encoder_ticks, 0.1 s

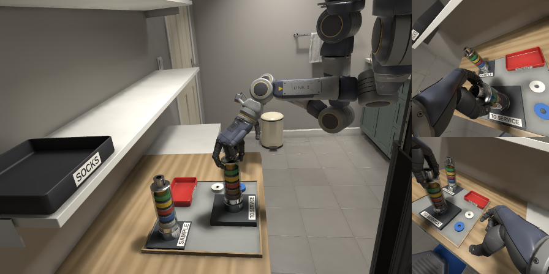R joints 37 0 4 103 43 -94 -38, 375 -267 180, -9 41 -91, 98 21 0, 44, tips 15 7 125, 16 87 126, 6 44 74, -10 40 66, -21 39 60. L joints -99 58 91 89 -83 -61 47, 423 -27 211, 0 -1 -100, -86 -51 1, 53, tips 15 -13 124, 24 -81 125, 6 -81 125, -10 -42 56, -22 -42 51. Torso joints 756. Base. Camera 346 735 632, 18 -90 -40, -98 -15 -10
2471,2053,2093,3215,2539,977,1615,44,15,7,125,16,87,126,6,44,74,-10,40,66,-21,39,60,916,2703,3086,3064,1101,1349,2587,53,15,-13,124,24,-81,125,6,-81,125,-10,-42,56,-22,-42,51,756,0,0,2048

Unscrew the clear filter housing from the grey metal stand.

2471,2053,2093,3214,2539,977,1615,44,15,7,125,16,87,126,7,44,74,-10,40,66,-21,39,59,1007,2740,3036,2917,948,1190,2921,38,19,-49,115,22,-62,122,6,-63,120,-10,-43,56,-22,-42,51,755,0,0,2048
